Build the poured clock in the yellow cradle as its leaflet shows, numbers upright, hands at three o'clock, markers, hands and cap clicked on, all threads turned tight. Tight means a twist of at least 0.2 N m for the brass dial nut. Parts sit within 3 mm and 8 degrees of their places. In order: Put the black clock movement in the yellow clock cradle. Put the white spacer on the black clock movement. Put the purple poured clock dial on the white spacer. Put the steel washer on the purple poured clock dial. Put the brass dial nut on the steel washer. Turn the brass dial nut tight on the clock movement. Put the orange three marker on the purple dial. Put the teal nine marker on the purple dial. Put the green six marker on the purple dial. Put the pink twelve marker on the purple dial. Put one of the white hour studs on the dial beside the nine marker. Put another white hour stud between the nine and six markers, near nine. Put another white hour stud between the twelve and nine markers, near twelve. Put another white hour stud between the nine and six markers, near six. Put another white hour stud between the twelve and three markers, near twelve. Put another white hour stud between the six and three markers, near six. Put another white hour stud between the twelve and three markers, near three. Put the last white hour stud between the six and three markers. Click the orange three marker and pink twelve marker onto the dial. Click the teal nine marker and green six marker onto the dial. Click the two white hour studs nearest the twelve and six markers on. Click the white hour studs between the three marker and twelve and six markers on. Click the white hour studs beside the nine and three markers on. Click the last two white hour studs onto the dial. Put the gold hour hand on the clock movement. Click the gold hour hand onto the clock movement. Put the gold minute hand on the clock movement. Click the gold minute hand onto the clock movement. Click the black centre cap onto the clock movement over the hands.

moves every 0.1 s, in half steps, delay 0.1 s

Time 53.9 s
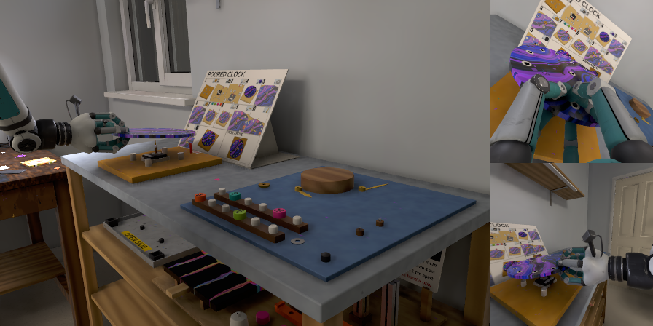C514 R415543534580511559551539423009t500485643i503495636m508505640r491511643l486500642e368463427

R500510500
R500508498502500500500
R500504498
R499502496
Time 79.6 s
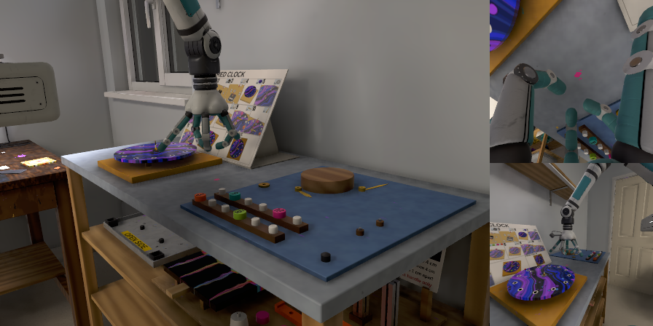C514 R478552503499600500558501419035t500475633i611464631m515521632r485521633l387463629e437411451

R587506411i503499497
R587508413
R575512423500502500500
R561514439
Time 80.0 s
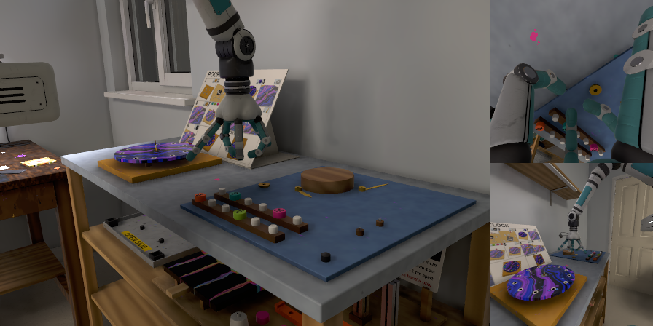C514 R497554484500600500557500418035t500475633i612464630m515521632r485521633l387463629e448411442

R541514460
R520514477
R508508489
hold
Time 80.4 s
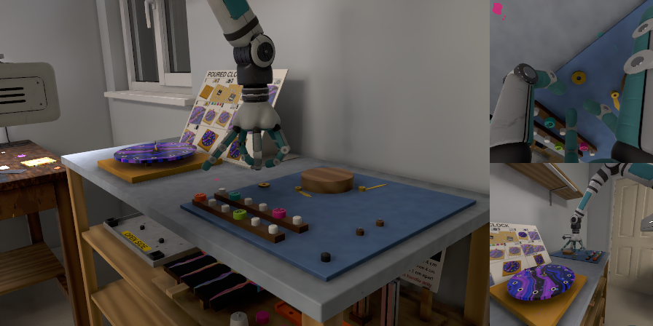C514 R505557476499600500557500418035t500475633i612464630m515521632r485521633l387463629e454414438

hold
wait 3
R498500500
hold
hold
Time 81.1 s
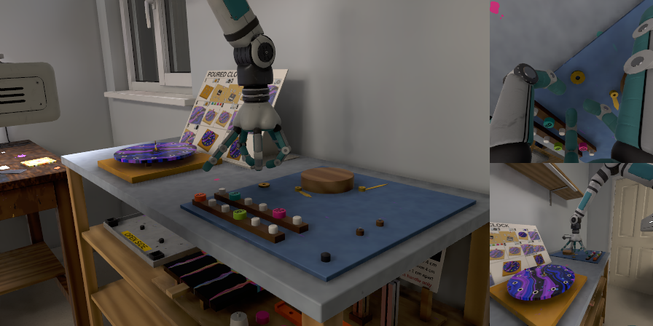C514 R505558476500600500557500418035t500475633i612464630m515521632r485521633l387463629e455415438

hold
R506508501
R511520506
R513528508
